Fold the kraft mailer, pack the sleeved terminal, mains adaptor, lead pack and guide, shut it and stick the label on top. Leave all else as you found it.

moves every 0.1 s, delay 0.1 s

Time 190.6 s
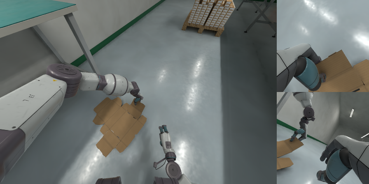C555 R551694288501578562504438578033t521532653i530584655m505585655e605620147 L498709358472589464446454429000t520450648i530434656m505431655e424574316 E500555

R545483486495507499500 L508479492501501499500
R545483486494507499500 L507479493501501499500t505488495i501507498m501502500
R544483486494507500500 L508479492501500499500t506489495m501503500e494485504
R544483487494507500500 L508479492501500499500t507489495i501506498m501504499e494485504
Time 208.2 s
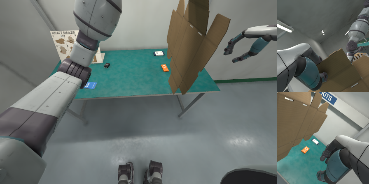C555 R621568353495599516470483594033t521532653i530584655m505585655e653465218 L552515369571571503430571497000t525451648i535433656m506434653e432577329 E500555

B510504528
B507503519
B503502510
hold
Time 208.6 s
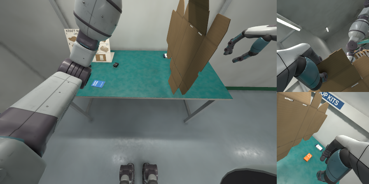C555 R621568353495599516470483594033t521532653i530584655m505585655e653465220 L552515369571570503430571497000t525451648i535433656m506434653e430577329 E500555

hold
hold
hold
hold
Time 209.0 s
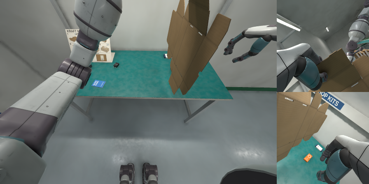C555 R621568353494598517470482594033t521532653i530584655m505585655e652466222 L552514369571571503429571497000t525451648i535433656m506434653e429577330 E500555

hold
hold
hold
hold
